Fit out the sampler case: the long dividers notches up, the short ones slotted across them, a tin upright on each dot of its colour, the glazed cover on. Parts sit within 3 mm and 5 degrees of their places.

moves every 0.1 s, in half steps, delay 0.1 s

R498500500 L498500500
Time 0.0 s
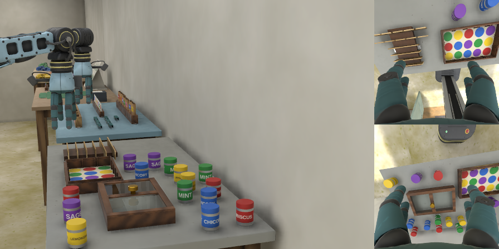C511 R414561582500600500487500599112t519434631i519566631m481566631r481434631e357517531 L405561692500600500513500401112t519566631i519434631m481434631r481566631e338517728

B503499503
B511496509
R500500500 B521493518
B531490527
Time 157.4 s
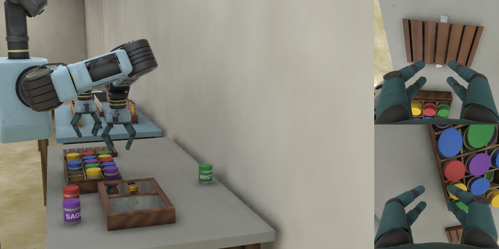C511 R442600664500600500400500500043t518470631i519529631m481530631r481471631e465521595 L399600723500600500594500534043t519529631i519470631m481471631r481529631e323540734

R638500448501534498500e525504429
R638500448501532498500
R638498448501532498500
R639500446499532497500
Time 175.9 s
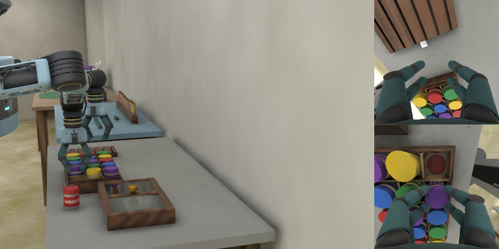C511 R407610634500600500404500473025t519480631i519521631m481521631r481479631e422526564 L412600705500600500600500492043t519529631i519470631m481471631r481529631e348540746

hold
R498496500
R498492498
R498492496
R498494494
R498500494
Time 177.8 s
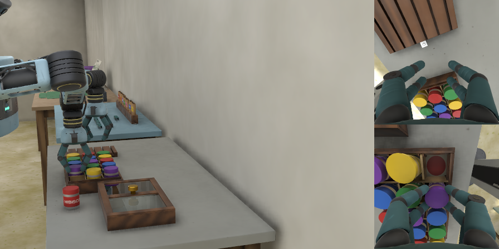C511 R407609633500600500404500473029t519478631i519523631m481524631r481477631e422526563 L412600705500600500600500492043t519529631i519470631m481471631r481529631e348540746

R515440467500520500500i500506500 L498496468
R526450444500534500500t500497500i500503500m500503500r500497500e491468431 L499494436
R538468425500546500500e488474419 L500494398
R543482415500550500500e485480413 L502494370e610454480
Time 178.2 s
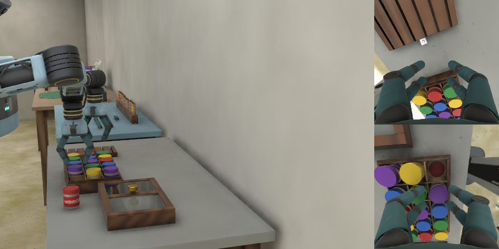C511 R409601629501600500402501482043t518471631i519530631m481530631r481471631e421522557 L413600702500600500600500492043t519529631i519470631m481471631r481529631e351538746

R545492411500552500500e481490410 L501496354e633450464
R545498409500552500500e477494412 L500498346e644452447
R545500409500554500500 L498500343e646452429
R545500409500554500500 L498500343
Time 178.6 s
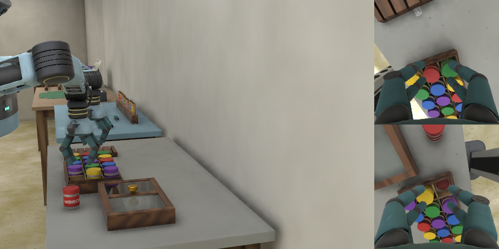C511 R417599616501600501400501510043t519471631i519530631m481530631r481471631e418520543 L413599681500600501600500492043t519529631i519470631m481471631r481529631e371530742

R545498409498552500500 L498498343
R545500411498552502500 L498498341
R545500411498552502500 L498498341
R545500411500552500500e461504433 L500500342e601488363
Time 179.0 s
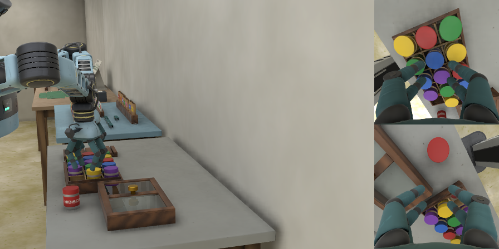C511 R424599602500600501408500538043t519471631i519530631m481530631r481471631e413520530 L414599656500600501600500492043t519529631i519470631m481471631r481529631e393524726

R545500411500552500500 L500500342e585490358
R545500411500552500500 L500500342
R545500411498554500500 L498500343
R545498411498554500500 L500498344
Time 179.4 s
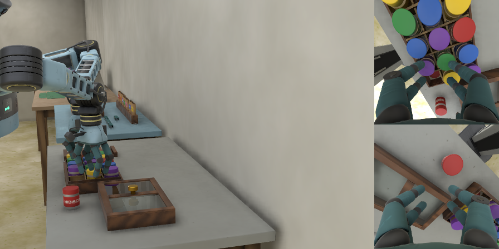C511 R432600588500600501422499563043t519471631i519530631m481530631r481471631e406521519 L414599632500600501600500492043t519529631i519470631m481471631r481529631e408522704

R545498411498554500500 L500498344
R545500411498552500500 L500500344
R545500411498552500500e465506465 L500504346
R545502413498552500500 L499510352496498500500
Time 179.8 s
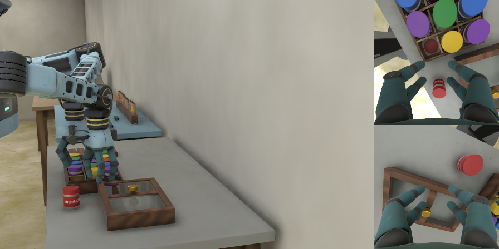C511 R439599573500600501444499583043t519471631i519530631m481530631r481471631e400524511 L415599607500600501600500492043t519529631i519470631m481471631r481529631e414524680

R542502419500548498500 L499524378
R538504427500540498500 L499536410
R526502450498526498500 L498532446
R512502473498514500500 L500520474498500498500
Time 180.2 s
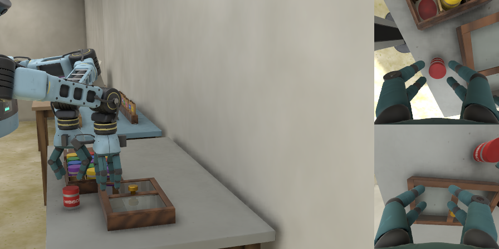C511 R446600561500600501466499594043t519471631i519530631m481530631r481471631e395525506 L415602588499600501600501493043t519529631i519470631m481471631r481529631e413529661

hold
hold
hold
hold
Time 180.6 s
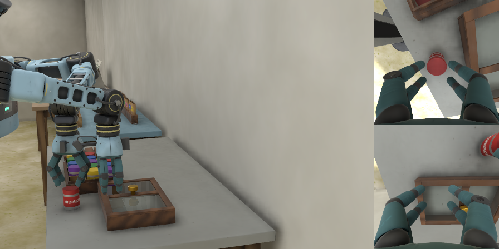C511 R448600556500600500474500597043t519471631i519530631m481530631r481471631e394526506 L415605583500600500600500493043t519529631i519470631m481471631r481529631e412531657

R500498502
hold
L498500506
hold
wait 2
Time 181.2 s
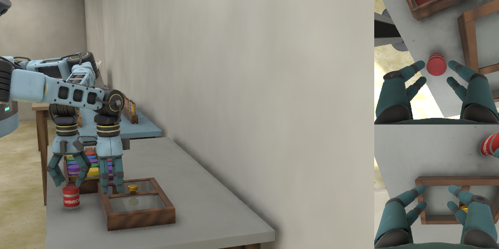C511 R448600556500600500474500597043t519471631i519530631m481530631r481471631e394526506 L415605583500600500600500493043t519529631i519470631m481471631r481529631e412531657

hold
L498510502
L498520504
L498528504
L498530504
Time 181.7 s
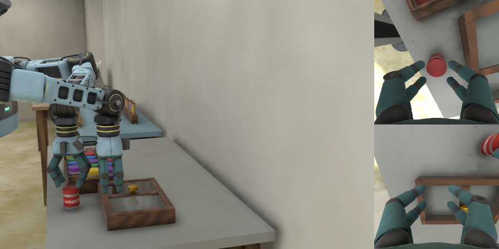C511 R448600556500600500474500597043t519471631i519530631m481530631r481471631e394526506 L415606584500600500600500493043t519529631i519470631m481471631r481529631e412532657

L498522504
hold
hold
hold
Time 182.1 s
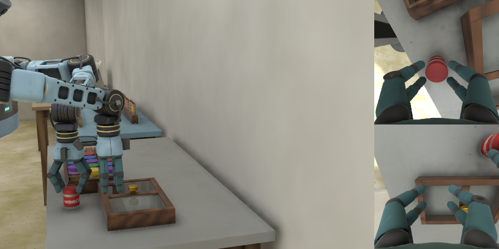C511 R448600556500600500474500597043t519471631i519530631m481530631r481471631e394526506 L415610584500600500600500493043t519529631i519470631m481471631r481529631e412534657

hold
Rt500506500i500494500m500494500r500506500 L498502500t500495500i500504501m500506500r500494500
Rt500501500i500498500m500497500r500503500 L500502500498502498500
Rt500505499i500491498m500490498r500509498 L500504500t500495500i500504500m500506500r500494500
Rt500505500i500495500m500494500r500506500 Lt500495500i500505500m500506500r500494500
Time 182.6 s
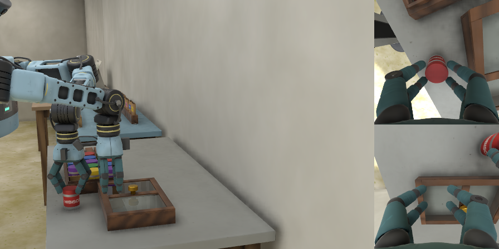C511 R448600556500600500474500597037t519474631i519527631m481527631r481474631e394526506 L415611584500600500600500493037t519526631i519473631m481475631r481525631e412534657

Rm500495500 L498500502500500500500t500495500i500506500m500506500r500494500
R500498506t500504501i500497501m500497501r500503501 L498496502t499500500m500501500r500499500
R506496523t500501500i500499500m500499500r500501500 L498476502500498500500t499498499i500503499m500505498r500495498
R517494543t500505499i500492498m500491498r500509498 L498450506500496500500t500492498i500510497m500513496r500487496
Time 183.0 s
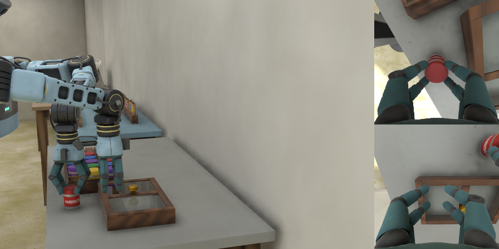C511 R448600556500600500474500597028t519478631i519522631m481521631r481480631e394526506 L415611584501600500600499492030t519522631i519476631m481478632r481522632e412534657

R529494568t500502500i500497500m500499500r500501500 L497420516500490500500t500487496i500517494m500520493r500480493
R540496587t500505499i500494499m500494498r500506498e563484565 L494402532500482500500t500486495i500519493m500521492r500479492
R543502597t500500501i500501501m500503501r500497501e568486577 L492402558500476500500i500519493m500521492
R545508598 L490414581500472500500t500488496
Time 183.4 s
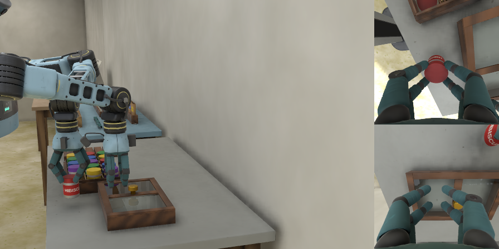C511 R452600563500600500474500597019t519482631i519517630m481516630r481484631e401524512 L415603585501600500600499495027t519521631i519478631m481479631r481520631e412528660

R536520583t500498500m500503501 L486440605500470500500
R525528562 L485464621500470502500
R513524537 L484486627502470502500
L485502625502472502500
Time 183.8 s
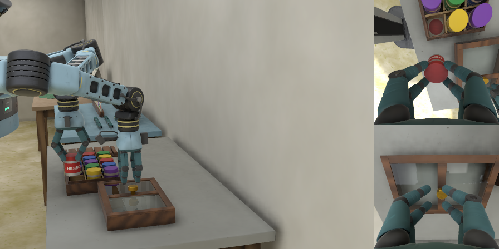C511 R459602578499600500474500597020t519482631i519518631m481518631r481482631e411524524 L413590600501600499599499512026t519520630i519478631m481479631r481519631e413521676

L486518605502478502500
L488526581502484502500
L490524549
L494514526
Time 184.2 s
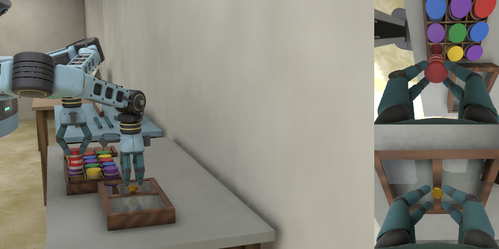C511 R460604580500600500474500597020t519481631i519518631m481518631r481482631e412525525 L412591617501600499597500525026t519520630i519478631m481479631r481519631e411520692

hold
hold
hold
hold
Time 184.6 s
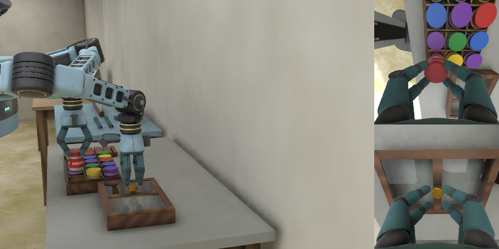C511 R460604580500600500474500597020t519481631i519518631m481518631r481482631e412525525 L411593620500600500596500527026t519520630i519478631m481479631r481519631e411520695

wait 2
R498512502 L498516500
R498524504 L498530498500500498500
R498536504 L498546498
R500536504 L498554498
